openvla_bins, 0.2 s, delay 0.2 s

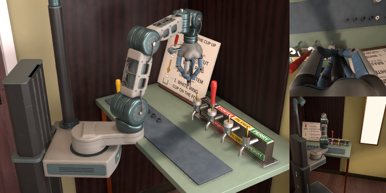R 196 -93 1819, 1 89 46, 33 -44 83, 11, tips 0 -14 156, 15 0 157, 0 16 156, -15 0 156. Base. Camera 1011, -2 -89 -46

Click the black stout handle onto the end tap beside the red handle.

134 136 129 128 128 128 0 128 128 128 128 128 128 128 128 128 128 128 128 128 128 128
